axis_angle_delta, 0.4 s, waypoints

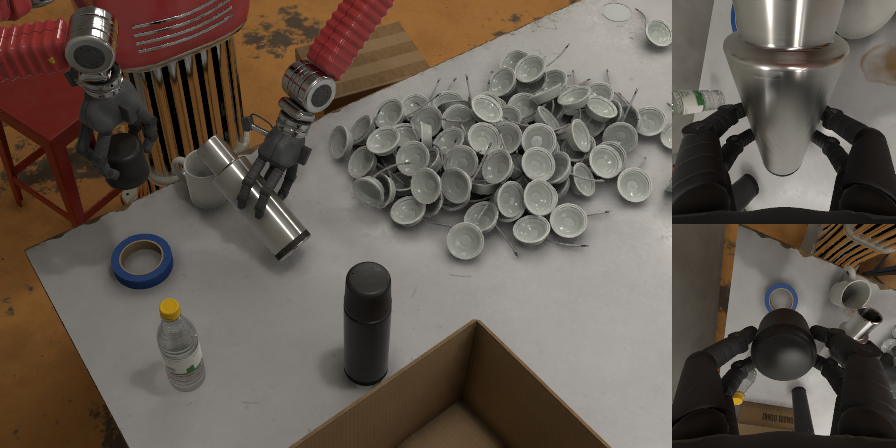R 421 -258 305, -1 0 -100, -34 94 0, 56, tips 19 -36 146, 18 36 146, -18 36 146, -18 -36 146. L 478 -48 110, 13 -54 -83, -48 70 -53, 65, tips 19 40 146, 18 -41 146, -18 -41 146, -18 40 146. Camera 1494 -514 1402, -54 33 -78, 54 84 -1

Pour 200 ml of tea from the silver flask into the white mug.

right position: 0.0 0.1 0.0; rotation: 0.16 -0.05 0.99 0.4; gripper: 4.1; thumb: -0.1 3.3 -1.1; index: 0.2 -4.8 -2.1; middle: 0.2 -4.7 -2.0; ring: 0.2 4.7 -2.0
left position: 0.1 0.2 -0.2; rotation: 0.15 -0.99 0.00 2.6; gripper: 5.1; thumb: 0.0 -3.5 -1.1; index: 0.0 4.9 -1.8; middle: 0.0 5.0 -1.8; ring: 0.0 -4.9 -1.9
